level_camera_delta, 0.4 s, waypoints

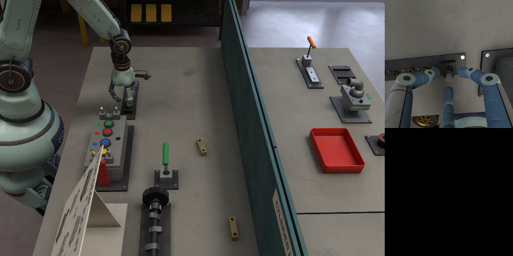R -231 909 1136, 0 100 0, -55 0 -83, 39, tips 0 -28 147, 24 14 147, -24 14 146. Base. Camera 977, 2 68 73, 100 -3 0

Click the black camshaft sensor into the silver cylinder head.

R500500500500500500495t500505500i496498500m503498501
